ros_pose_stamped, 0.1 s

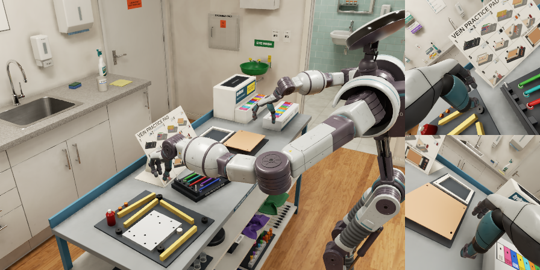R 632 -272 131, 0 0 -100, 100 -1 0, 100, tips 22 -2 153, 30 119 155, 6 119 154. L 803 534 128, 10 -2 -99, -97 22 -10, 26, tips 21 -35 153, 34 -81 155, 9 -81 154. Base. Camera -117 1633 1023, 48 -76 -44, -85 -52 -3
right_pose: {position: {x: 0.6315, y: -0.2718, z: 0.1314}, orientation: {x: -0.710, y: -0.704, z: 0.002, w: 0.000}}
right_gripper: {position: 0.1003}
right_thumb: {thumb_x: 0.0217, thumb_y: -0.0020, thumb_z: 0.1532}
right_index: {index_x: 0.0298, index_y: 0.1186, index_z: 0.1548}
right_middle: {middle_x: 0.0058, middle_y: 0.1187, middle_z: 0.1544}
left_pose: {position: {x: 0.8028, y: 0.5344, z: 0.1281}, orientation: {x: -0.624, y: 0.780, z: -0.040, w: 0.032}}
left_gripper: {position: 0.0261}
left_thumb: {thumb_x: 0.0210, thumb_y: -0.0348, thumb_z: 0.1530}
left_index: {index_x: 0.0338, index_y: -0.0813, index_z: 0.1547}
left_middle: {middle_x: 0.0090, middle_y: -0.0813, middle_z: 0.1543}
base: {forward: 0.0000, left: 0.0000, turn_left: 0.000}

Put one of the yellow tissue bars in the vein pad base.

right_pose: {position: {x: 0.6318, y: -0.2715, z: 0.1313}, orientation: {x: -0.710, y: -0.704, z: 0.002, w: 0.000}}
right_gripper: {position: 0.1001}
right_thumb: {thumb_x: 0.0216, thumb_y: -0.0020, thumb_z: 0.1531}
right_middle: {middle_x: 0.0058, middle_y: 0.1182, middle_z: 0.1544}
left_pose: {position: {x: 0.8242, y: 0.5871, z: 0.1262}, orientation: {x: -0.626, y: 0.776, z: -0.054, w: 0.049}}
left_gripper: {position: 0.0264}
left_thumb: {thumb_x: 0.0212, thumb_y: -0.0343, thumb_z: 0.1530}
left_index: {index_x: 0.0338, index_y: -0.0814, index_z: 0.1547}
left_middle: {middle_x: 0.0089, middle_y: -0.0813, middle_z: 0.1543}
base: {forward: 0.0000, left: 0.0001, turn_left: 0.000}
